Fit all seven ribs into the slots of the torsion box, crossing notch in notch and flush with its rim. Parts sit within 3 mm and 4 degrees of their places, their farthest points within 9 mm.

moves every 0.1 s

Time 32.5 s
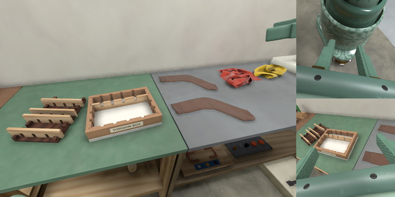C538 R566513318432536564569503572110e641541243 L452646241558570460443500418040e371570226 E497538

B501498503
B506494510
B512488521
B519481532
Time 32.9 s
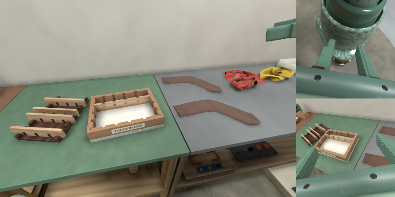C538 R566513318432536564569503572110e640541240 L452646242559570460443500418040e370570227 E497538

L500500501 B523476541
B527473547
B529472551
B529471551
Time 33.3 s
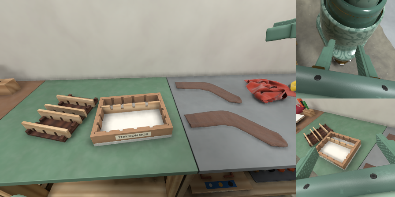C538 R566513318432536564569503572110e640541238 L452646241558570460443500418040e370570227 E497538

B527473547
B524476541
B519481533
B513487524
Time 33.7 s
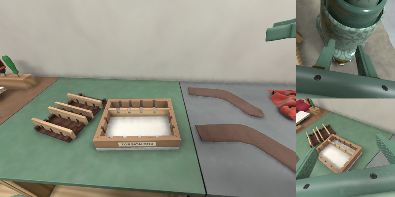C538 R566514318432536564569503573110e640541240 L451646241558570459443500418040e370570226 E497538

B506493512
hold
hold
hold
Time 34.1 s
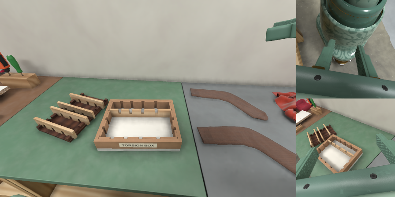C538 R566513318432536564569503573110e641541243 L452646242558570460443500418040e371570226 E497538

hold
hold
hold
R500500499
R500504501e500504501 L500504500e500504500
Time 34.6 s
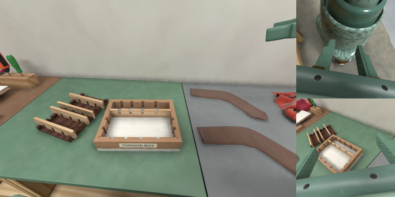C538 R566513318432536564569503572110e641541242 L452646241558570460443500418040e371570226 E497538

R500509501e500510503 L500509500e500509501
R500515501e500516504 L500514500e499514503
R500520501499500500500e501520503 L500519499499500500500e498518504
R500525501e502520499 L500523499e499521505
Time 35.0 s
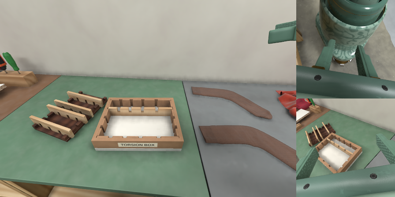C538 R566514317432536564569503572110e641542241 L452647239558570459443500418040e371572225 E497538

R500528501e503514489 L500527500e500523504
R500525500e503511488 L500525499e500521504
R500521499e502510490 L500522499e499519504
R500520500e501510491 L499520500e498518505
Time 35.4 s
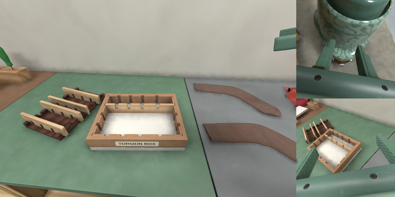C538 R566516312432536563569503572110e642537232 L452648233558570459443499418040e371570221 E497538

R500521500e500510490 L500521500e498519505
R500522500e499510491 L500522500e498520505
R500522500e499511491 L500522499e498520506
R499522499e498512492 L500522499e498520506
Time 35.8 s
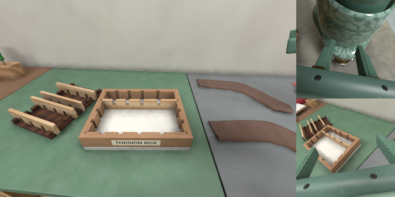C538 R566515306432536563569504572110e642531222 L452647228558570459443499418040e370568218 E497538

R499522499e498514493 L500522500e498520506
R500521499e498515494 L500522500e498519507
R501521500e497515495 L500522500e499519506
R500519499e497515496 L500519500e498517506
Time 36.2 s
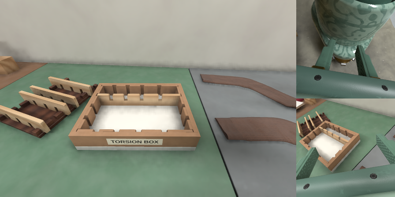C538 R566515301432536563569504572110e641529214 L452647223558570459443499418040e370568215 E497538

R500519499e497516496 L500520499e498518506
R500519499e497518497 L500520499e498518506
R500520499e497519496 L500521500e499519506
R500519498e496518496 L500520500e498517507
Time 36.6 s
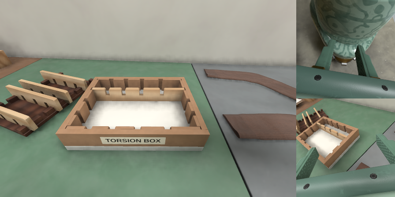C538 R567513296432536563569504572110e640526206 L453646217559570459443499418040e369566212 E497538

R500520498e496519496 L500520500e498517507
R500518498e496520497 L500518500e498516506
R500514498501500500500e496519499 L500515500e497514507
R500508497e497514499 L500510500501500500500e498509506
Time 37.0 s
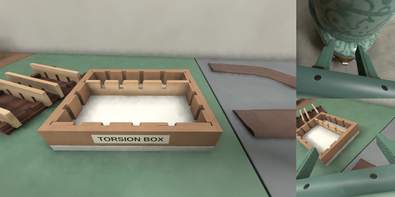C538 R567512289432536564569504572110e639525199 L453644212559570459443499418040e369563209 E497538

R500502497e498506498
Re499500498 L500501500
hold
hold
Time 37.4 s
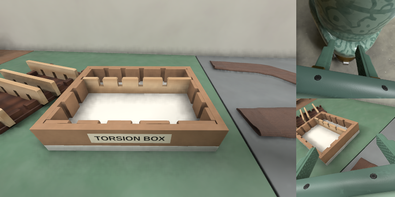C538 R567510286432536564569503572110e638523196 L453643210559570460443500418040e368561208 E497538

hold
L502501508502500500500
L506502520504499500500
L510503534506498500500
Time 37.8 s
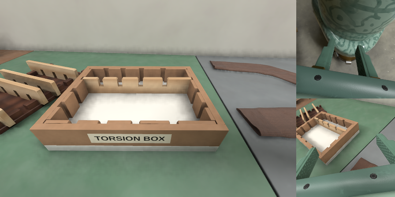C538 R567510287432536564569503572110e638523196 L454643214559571462443502418040e369563209 E497538

L513504546507497500500
L516504556509496500500
L517505562510496500500
L517505564510495501500
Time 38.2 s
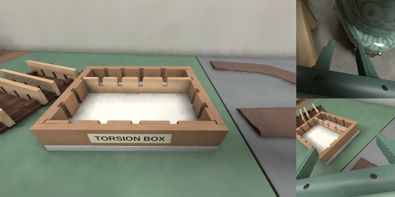C538 R567510287432536564569503572110e638523196 L460645236560575473448512416040e373574213 E497538

L517505564510494501500
L517504564511493500500
L516505564511493500500
L515505563510492501500
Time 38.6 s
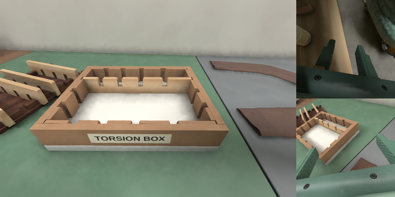C538 R567510287432536564569503572110e638523196 L467647260562578488454523414040e382587222 E497538

L515505563510490501500
L514505563510489501500
L512505562509488501500
L510507560508486500500e528519518
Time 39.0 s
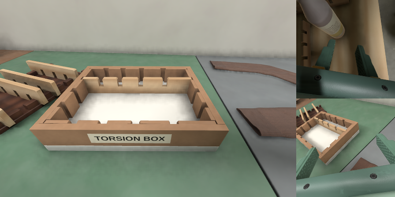C538 R567510287432536564569503572110e638523196 L473650290561579509468535412040e392595233 E497538

L509509558507486500500e530518516
L508514553507487501500
L507518548506489501500
L505523541504491501500
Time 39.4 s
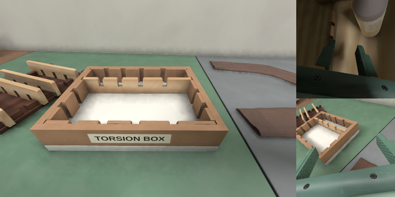C538 R567510287432536564569503572110e638523196 L477656313557578527484543411040e405602241 E497538

L503526535503493501500
L502528529503495501500
L502528524
L501525517502498501500
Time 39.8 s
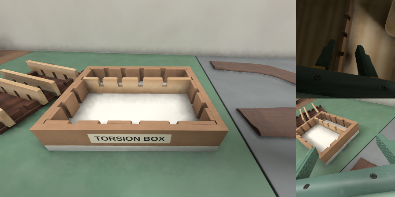C538 R567510287432536564569503572110e638523196 L479667326555577533489545411040e416604248 E497538

L500519511
L499511504
L499504501
L499501499500500500500
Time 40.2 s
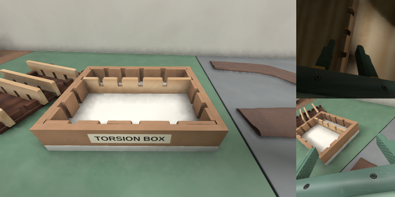C538 R567510287432536564569503572110e638523196 L479672329554577534490546412040e421605250 E497538

hold
hold
hold
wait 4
L499507502
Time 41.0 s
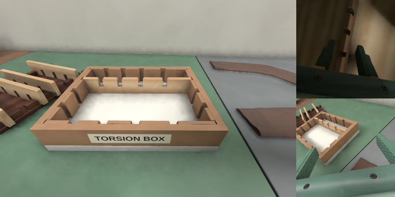C538 R567510287432536564569503572110e638523196 L479673329554577534490546412040e420605250 E497538

L499514505
L500519509
L500520511500499500500
L500518509
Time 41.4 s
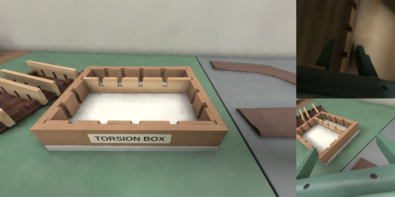C538 R567510287432536564569503572110e638523196 L479680332554577534491546412040e427605254 E497538

L500514507
L500508504500500500500
hold
hold
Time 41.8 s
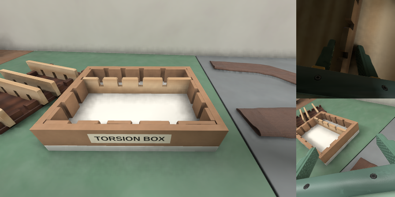C538 R567510287432536564569503572110e638523196 L479684334554577534491546411040e433603257 E497538

L500499500500500500461
hold
hold
hold
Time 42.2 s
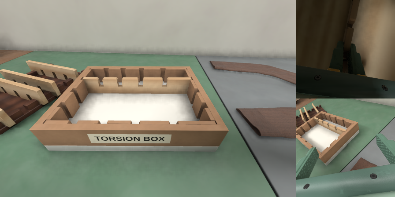C538 R567510287432536564569503572110e638523196 L479684334554577534491545411010e433603257 E497538

hold
hold
L499491495
L496482490
L483478486498501500500
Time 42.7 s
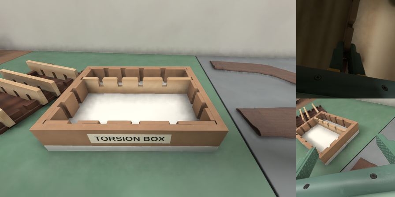C538 R567510287432536564569503572110e638523196 L478681332554577534491546412010e427604254 E497538

L467479484496503500500
L451483485494505500500e461491490
L441489484492506501500
L439495476491509501500
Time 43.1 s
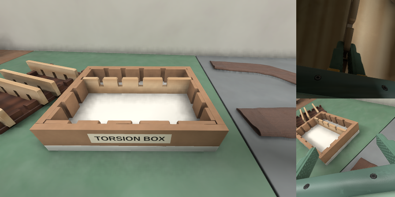C538 R567510287432536564569503572110e638523196 L463674327555579527486540409010e411601249 E497538

L442497465492513502500
L451500450492517502500
L460502440492520502500
L467504433492522503500
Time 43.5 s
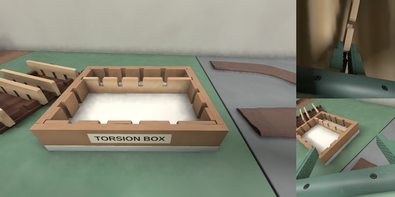C538 R567510287432536564569503572110e638523196 L441674310555583506467528410010e396594243 E497538

L471505431492522503500
L474506429493523504500
L475506429494523504500e479487476
L477506429494523505500
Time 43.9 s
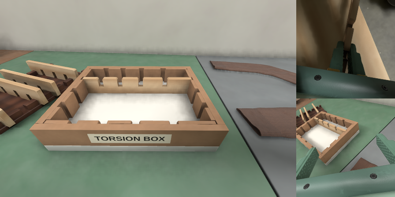C538 R567510287432536564569503572110e638523196 L428676277546586478435516426010e385588233 E497538

L479506429495523505500
L480506428495523505500
L480506430496523505500
L483506437496521505500
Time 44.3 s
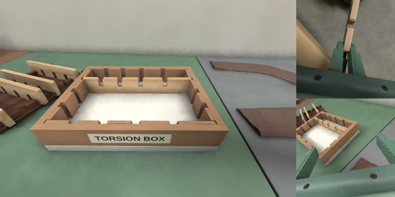C538 R567510287432536564569503572110e638523197 L421678252532587462416508447010e378581224 E497538

L486505446497518504500
L489503458498514503500
L492502469499510503500
L496501483499505502500
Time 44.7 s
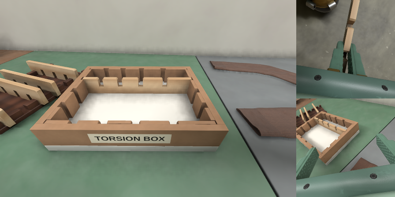C538 R567510287432536564569503572110e638523197 L415680230516587453405501470010e376578219 E497538

hold
hold
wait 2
R500499499
R500496498 L500496501
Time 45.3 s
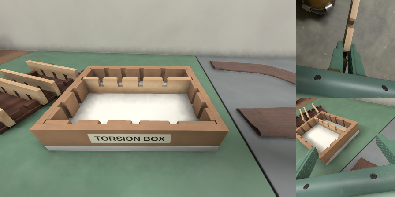C538 R567510287432536564569503572110e638523196 L414680228515587452404500471010e376578219 E497538

R500489497501500500500e501490498 L499490501501500500500e500491498
R500482497e501482496 L499483501e502484497
R501476496e502476497 L500478500e502479496
R500474498e502475501 L500474501e501477497
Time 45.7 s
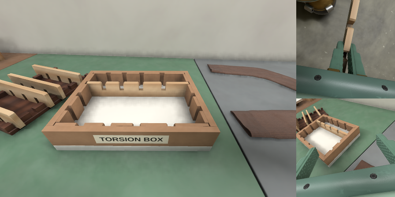C538 R567509289432535564569502572110e638523199 L414680232515587453404500471010e376578222 E497538

R500474499500500500500e503476501 L500474501e500476497
R500476499e502477500 L500476500500500500500e501478496
R500478499e502478500 L500478499e502480496
R500479500e502479500 L500478499e502480496
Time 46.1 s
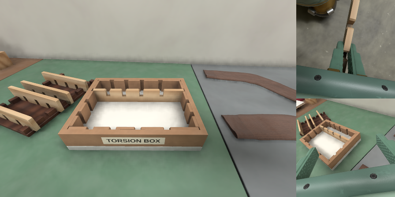C538 R567508294432535564569502572110e639522205 L414679238515587453404500471010e376578226 E497538

R500480499e502480500 L500480500e502480497
R500481499e502481500 L500481500e503482498
R500480500e502480501 L500480500e503481497
R501479500e502479501 L500479499e503480497
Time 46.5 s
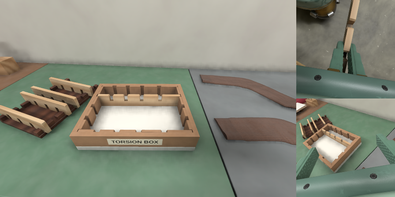C538 R566509300432535564569502572110e640522211 L414680243515587453404500471010e376579230 E497538

R500478500e502479501 L500478499e503479497
R500480500e502479501 L500479499e503480497
R500480501e501479501 L500479500e503479498
R500480501e501478501 L500478500e503479498
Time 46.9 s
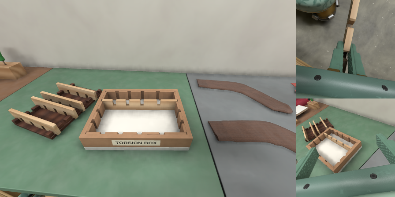C538 R566510305432535564569502572110e640523217 L413681249515587453404500471010e377580234 E497538

R500481501e501478501 L500479499e504480499
R500485501e501479500 L500484499e506482500
R501491502499500500500e501485500 L500491499499500500500e506489501
R500497502 Le503496501
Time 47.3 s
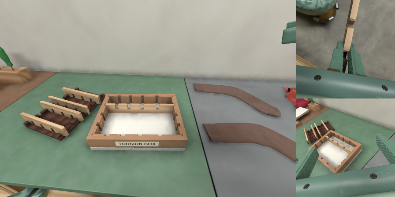C538 R566512311432535564569502573110e641523222 L413683253515587453404500471010e379581239 E497538

hold
hold
hold
hold
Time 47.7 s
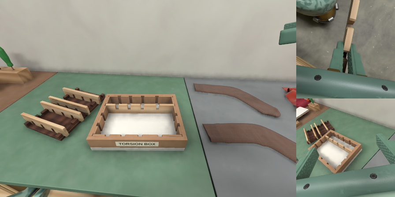C538 R566513312432536563569503573110e640524222 L413684253515587452404500471010e380582239 E497538

B500498502
B499491512
B498478527
L501498499 B497465542
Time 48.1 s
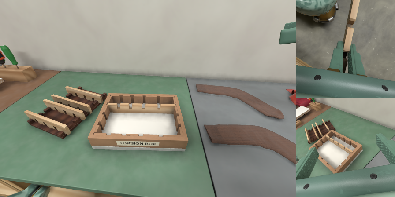C538 R566513312432536564569503572110e642524224 L414684253515587452404500471010e381582237 E497538

B497456552
B497454557
B497456555
B497463546
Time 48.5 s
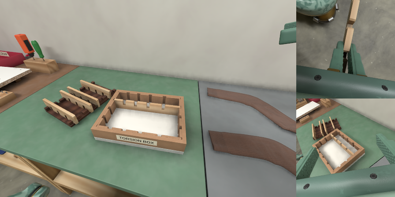C538 R566513312432536563569503573110e640524222 L413683253515587452404500471010e379582239 E497538

B498474531
B499488514
hold
hold
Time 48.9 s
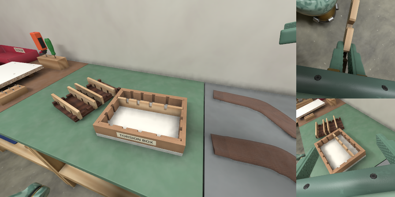C538 R566513312431536563569503573110e640524222 L413683253514587452404500471010e379582239 E497538

hold
hold
hold
hold
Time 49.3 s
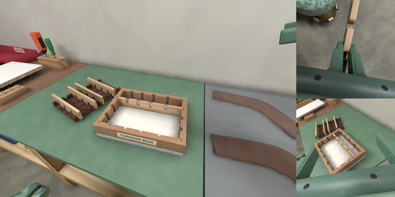C538 R566513312432536563569503573110e640524222 L413683253515587452404500471010e379582239 E497538

hold
hold
L502487501500498500500
L505474503500495500500
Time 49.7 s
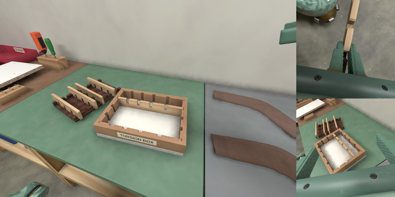C538 R566513312432536563569503573110e641524222 L414682253515587452405500470010e379581238 E497538

L507462505500493500500
L509454506500491500500
L511444508500488499500
L513436509499486499500
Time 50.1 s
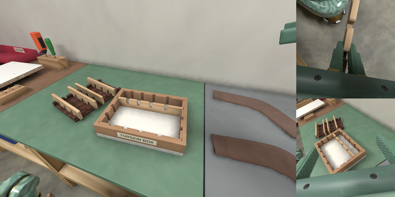C538 R566513312432536564569503573110e641524222 L418659257522587456411500455010e372570235 E497538

L514433509499485499500
L515432510499485500500
L516432510500484499500
L517432511500484499500
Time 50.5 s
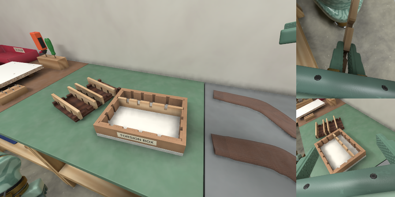C538 R566513312432536564569503573110e640524222 L424631261531587462423500437010e367556229 E497538

L518432511499483499500
L519432512499482499500
L520433512499481499500
L522433513500480499500
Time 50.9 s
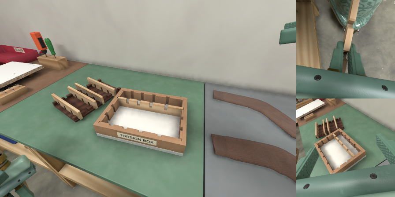C538 R566513312432536564569503573110e640524222 L432603267540587471442500419010e366547226 E497538

L523434514500478499500
L524435515500477499500
L527436516500475499500
L530437517500474499500
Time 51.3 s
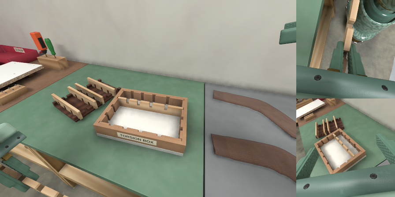C538 R566513312432536564569503573110e641524222 L441580272546588485469500405010e366545230 E497538

L533439519499471498500e509501541
L535442520500468498500
L537449521500466499500
L538456521500465499500
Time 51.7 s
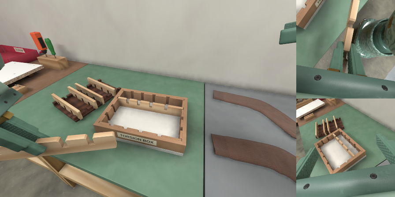C538 R566513312432536564569503572110e641524222 L457554282548587510520500402010e372544250 E497538

L537462522500465499500
L534467522501465499500
L531473522501465499500
L529477522501465499500
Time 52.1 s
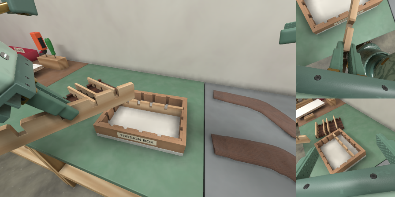C538 R566513312432536564569503572110e640524222 L470542291537587532565500424010e386533271 E497538

L527481522501465500500
L524485522501464500500
L522488523501464499500
L520491524501465499500
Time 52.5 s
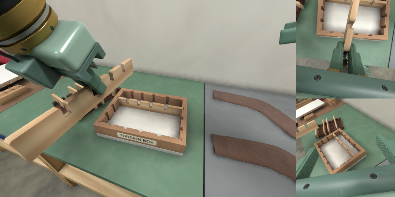C538 R566513312432536564569503572110e640524222 L481536301517587547594500467010e403517280 E497538

L518495524500465500500
L516498523500465500500
L515501523501465499500e539472501
L513504523501465499500e537472497
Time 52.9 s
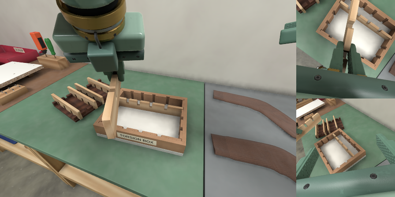C538 R566513312432536564569503572110e640524222 L487536310495587549599500511010e420505283 E497538

L512506524501465499500e539478498
L511509524501465499500e541487501
L511513523501465500500e543493502
L512517522500465500500e544500503
